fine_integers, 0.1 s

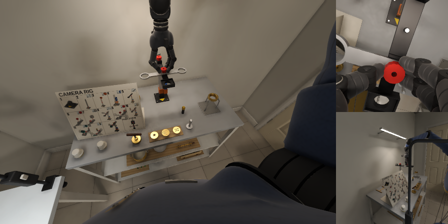R 678 -116 332, -1 -1 -100, 27 -96 0, 20, tips 0 -21 176, 15 20 177, -15 22 178. Base. Camera 130 -21 660, 61 -13 -78, -22 -98 0
67826,-11588,33238,31080,4309,-168,1953,0,-2132,17599,1517,1974,17742,-1517,2167,17788,0,0,0

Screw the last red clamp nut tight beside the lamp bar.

67956,-11593,33217,31206,-2378,-112,434,0,437,16361,1517,235,17001,-1517,110,16928,-5,-4,-1
